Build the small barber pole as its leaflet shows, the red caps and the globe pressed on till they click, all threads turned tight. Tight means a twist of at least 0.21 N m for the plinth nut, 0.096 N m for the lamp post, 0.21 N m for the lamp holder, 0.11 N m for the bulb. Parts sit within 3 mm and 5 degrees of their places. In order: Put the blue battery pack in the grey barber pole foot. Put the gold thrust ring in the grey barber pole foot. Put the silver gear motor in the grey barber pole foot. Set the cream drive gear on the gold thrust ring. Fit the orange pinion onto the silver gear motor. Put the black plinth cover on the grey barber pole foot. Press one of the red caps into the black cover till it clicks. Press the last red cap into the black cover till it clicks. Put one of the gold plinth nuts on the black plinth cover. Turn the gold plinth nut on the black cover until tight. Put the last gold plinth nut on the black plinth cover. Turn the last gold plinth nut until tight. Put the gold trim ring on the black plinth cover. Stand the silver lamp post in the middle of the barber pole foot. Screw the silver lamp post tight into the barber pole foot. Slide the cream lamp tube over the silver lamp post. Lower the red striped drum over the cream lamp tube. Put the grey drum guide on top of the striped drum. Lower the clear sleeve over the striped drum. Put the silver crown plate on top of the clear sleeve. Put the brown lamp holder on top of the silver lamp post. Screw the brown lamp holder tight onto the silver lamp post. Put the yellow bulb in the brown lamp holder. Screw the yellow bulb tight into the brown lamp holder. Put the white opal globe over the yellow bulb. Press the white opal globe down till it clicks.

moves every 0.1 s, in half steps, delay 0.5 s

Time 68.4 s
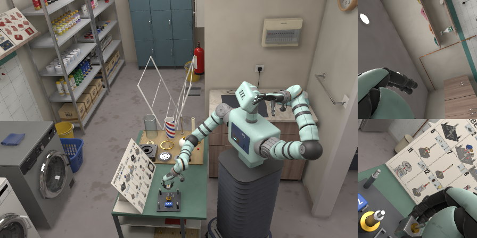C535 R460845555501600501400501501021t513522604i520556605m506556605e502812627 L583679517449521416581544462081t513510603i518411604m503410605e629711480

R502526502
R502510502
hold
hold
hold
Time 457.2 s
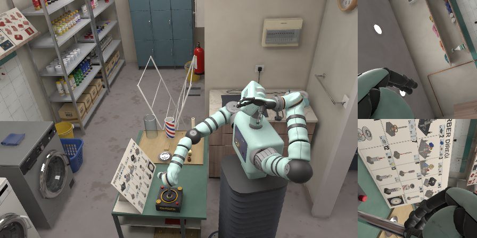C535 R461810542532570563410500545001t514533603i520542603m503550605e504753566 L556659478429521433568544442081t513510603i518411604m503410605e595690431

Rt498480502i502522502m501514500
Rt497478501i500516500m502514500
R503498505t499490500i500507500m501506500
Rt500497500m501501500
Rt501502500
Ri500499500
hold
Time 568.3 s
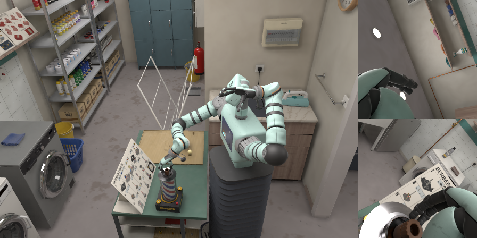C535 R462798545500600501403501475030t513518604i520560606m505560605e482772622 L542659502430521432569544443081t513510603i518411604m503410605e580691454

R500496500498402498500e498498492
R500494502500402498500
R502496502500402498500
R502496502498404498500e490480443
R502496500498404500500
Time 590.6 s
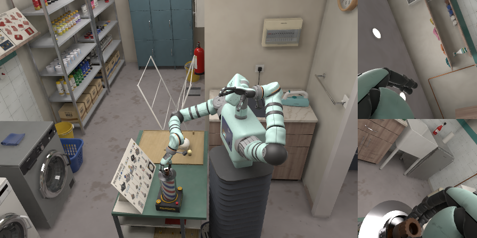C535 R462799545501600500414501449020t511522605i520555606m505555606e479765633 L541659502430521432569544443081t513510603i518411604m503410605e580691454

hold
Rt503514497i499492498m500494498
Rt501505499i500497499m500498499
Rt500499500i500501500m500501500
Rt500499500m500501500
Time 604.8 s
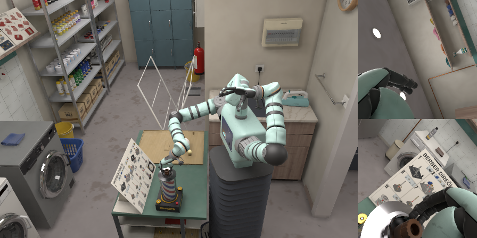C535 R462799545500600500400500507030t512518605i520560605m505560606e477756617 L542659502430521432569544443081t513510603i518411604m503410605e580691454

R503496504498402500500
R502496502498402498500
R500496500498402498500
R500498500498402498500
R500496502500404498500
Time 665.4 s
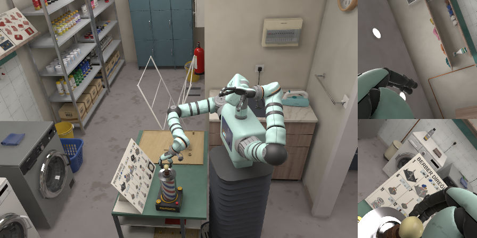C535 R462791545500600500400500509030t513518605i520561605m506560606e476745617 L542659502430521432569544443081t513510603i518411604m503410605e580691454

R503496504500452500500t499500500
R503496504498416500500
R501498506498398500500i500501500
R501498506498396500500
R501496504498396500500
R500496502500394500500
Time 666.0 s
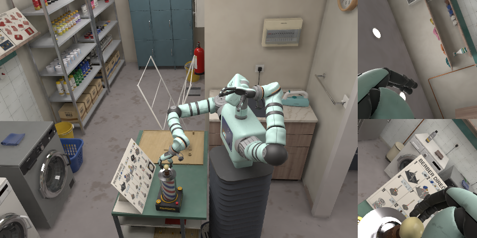C535 R462792545500600501400500504034t513516605i520562605m506563606e476746618 L541659502430521432569544443081t513510603i518411604m503410605e580691454

R500496500500394500500e508522519
R500496500498396498500
R500498500498398498500
R500498502498396498500
R502496502500396498500e496496433
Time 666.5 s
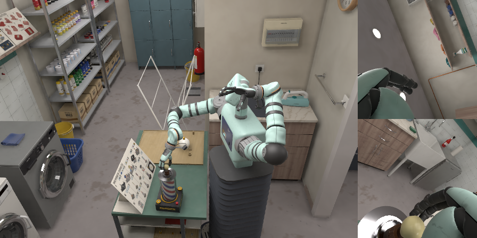C535 R462792545500600501435501424034t512516605i520562605m506563605e477759636 L541658502430521432569544443081t513510603i518411604m503410605e580691454

R502494502500396500500
R502496500500396500500
R502496500500402500500
R504496501500440502500
R504496501502480502500
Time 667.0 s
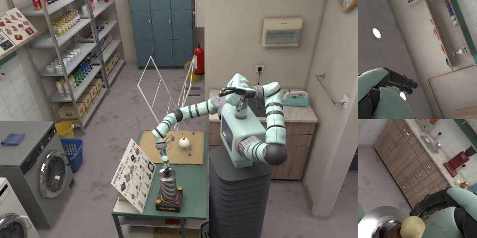C535 R462792545500600500528501404034t512516605i520562605m506563605e478762633 L541659502430521432569544443081t513510603i518411604m503410605e580691454

R501496506502496502500
hold
Rt500503500i500498500m500498500
Rt500505500i500496500m500496500
Rt500505500
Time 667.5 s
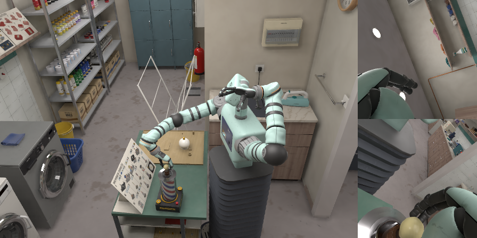C535 R462792545500600499591499458034t512516605i520562605m506563605e478756613 L541659501430521432569544443081t513510603i518411604m503410605e580691454

R502496500500502500500t500505500i500496500m500496500
R502496502500504500500t500500499i500496500m500501500
R503496504500508500500t500503499i499500500m500499500
R503496504500518500500t501508498i499498499m500497499
R501498504500552500500t501514497i499496499m500494498
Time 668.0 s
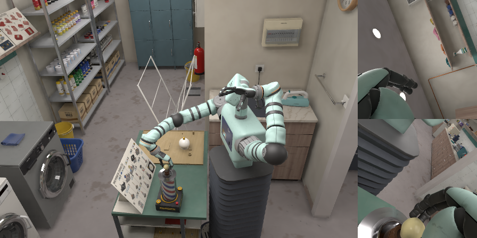C535 R462791545500600500591500459030t512518605i520561605m506561605e478755612 L541658502430521432569544443081t513510603i518411604m503410605e580691454

R501498504500586500500t502515497i500494499
R503496504498600500500m499494498
R503496504498602500500t501513497
R503498504498602500500e504508569
R502498502498602500500
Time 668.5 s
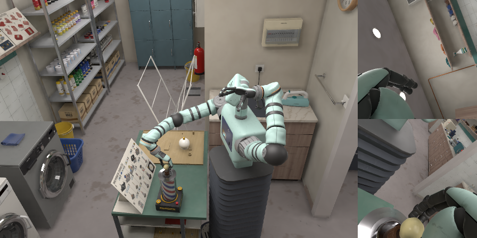C535 R462791545500600500588500452027t512519604i520559605m506560605e478756614 L541658502430521432569544443081t513510603i518411604m503410605e580691454

R502498502498604500500e501488535
R502498502498604500500
R500496502500602500500
R500498502500602500500e491476465
R500498502500602502500i498493498
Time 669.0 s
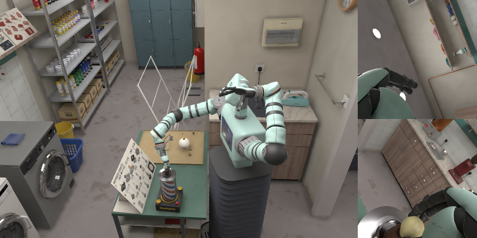C535 R462792545500600501517501402025t512522604i521559605m505559605e478761635 L542658502430521432569544443081t513510603i518411604m503410605e580691454

R500498502500604502500
R500498502500604500500
R500496502500596500500
R499496504500560502500
R499496504500522502500
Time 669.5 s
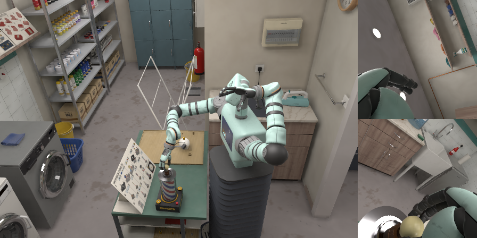C535 R462792545501600501428501430025t513522604i521559605m505559605e477756636 L542659502430521432569544443081t513510603i518411604m503410605e580691454

hold
hold
Rt501510498i499495499m501496499
R501496504t500503500i500498500m500499500
Rt499500500i500501500m500501500
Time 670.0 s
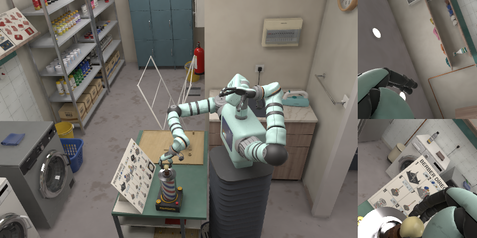C535 R462792545500600500400500507025t512521604i520558605m505558605e476744618 L542659501430521432569545443081t513510603i518411604m503410605e580691455

Rt499499500i500501500m499502500
Rt500499500i500502500m500502500
Rt500499500i500502500m500503500
Ri500502500m500501500
Rt499499499i500501500
hold
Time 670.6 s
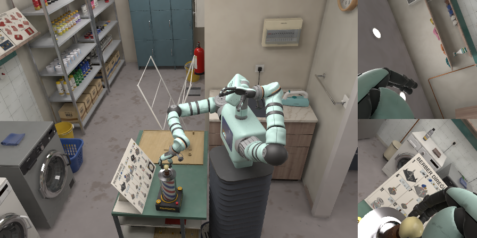C535 R462792545499600500400499509027t513519605i520559605m505559605e476743617 L542658502430521432569544443081t513510603i518411604m503410605e580691455

hold
Rt500499500
R503496504500496500500
R503496504500486500500m501501500
R503498504500450500500i500501500
R501498504500414498500
R499498504500400498500
R499498506498396500500
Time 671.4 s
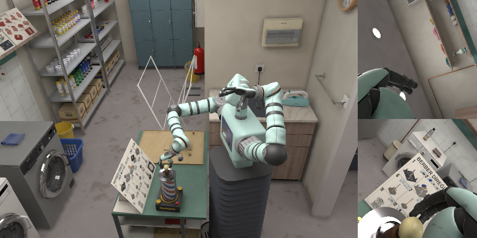C535 R462792545500600500400500509032t512517604i520561605m504561605e476743617 L541659502430521432569544443081t513510603i518411604m503410605e580691454

R501496504498396500500
R502496502498396500500
R500496500498394500500
R500498500498396498500
R500496500498396498500e502520473
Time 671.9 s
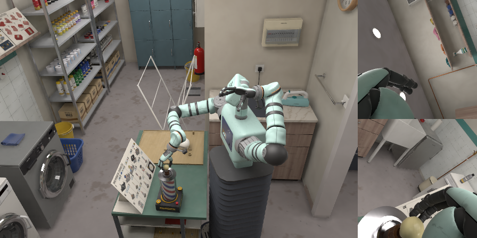C535 R462792545501600501416502446033t512516604i520562605m505562605e476753630 L541658502430521432569544443081t513510603i518411604m503410605e580691455

R500496502498396498500
R502496502500396498500
R502496502500396500500
R502496500500396500500
R504496499500402500500
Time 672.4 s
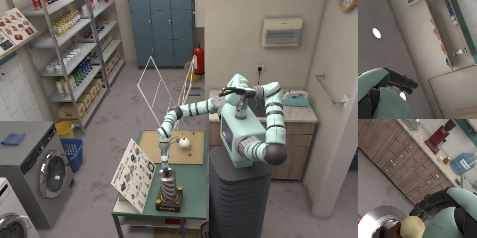C535 R462792545499600501498501400033t512516604i520562605m505562605e478760638 L542658502430521432569544443081t513510603i518411604m503410605e580691454

R504496501500440500500
R503496504502480502500
hold
hold
R501498504500500500500
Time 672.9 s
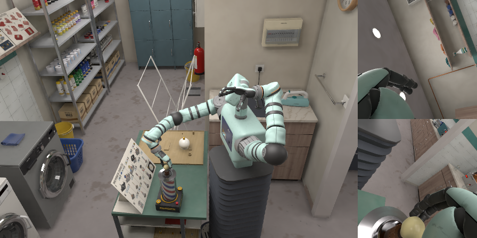C535 R462792545500600499583500444033t512516604i520562605m505562605e478758620 L541658502430521432569544443081t513510603i518411604m503410605e580691454

hold
Rt501505500i500495500m500496500
hold
R502496502i500495500m500496500
R502496502500502500500t500499500i500495500m500501500
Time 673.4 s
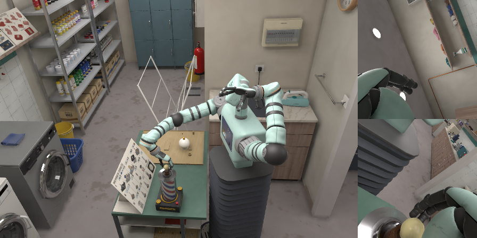C535 R462792545500600500591500459033t512516604i520562605m505562605e478755613 L542658502430521432569544443081t513510603i518411604m503410605e580691455

R502496502500506500500t500504499i499498499m500499499
R503496504500510500500t500510498i499496499m500496499
R503498504500534500500
R500498502500570500500t501508498i499497499m500497499
R500496502500594500500t501509498m500497499
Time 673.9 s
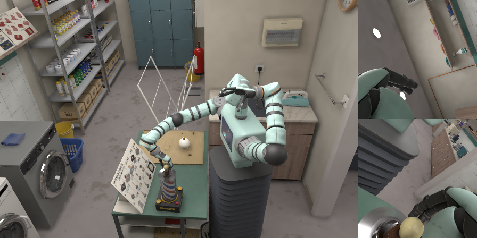C535 R462792545500600500591500459027t513519604i521558605m506559605e478755612 L541659502430521432569544443081t513510603i518411604m503410605e580691454

R503496504498602500500t501509498i499496499
R503498504498602500500t501510498i499495499m500496499e504514577
R500498502498602500500t501512498i499494499m499495499
R500496502498604500500t502512497m499494498e501488545
R502496502498602500500
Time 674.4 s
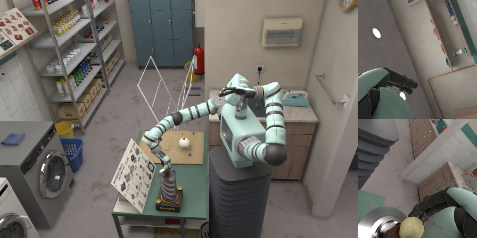C535 R462792545500600501569501427026t513520604i520558605m506559605e477758620 L541659502430521432569544443081t513510603i518411604m503410605e580691454

R502498502498602500500t501511497i499493498
R500498502500602500500
R500496500500604500500e491472455
R500496502500604500500
R500496502500604502500
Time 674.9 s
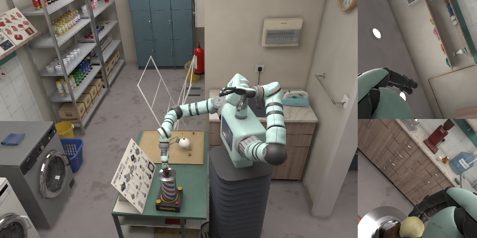C535 R462792545500600501478501402025t513521604i520558605m505559605e478759638 L542658502430521432569544443081t513510603i518411604m503410605e580691454

R500496502502604502500
R500496502502580502500
R501496504502538502500
hold
hold
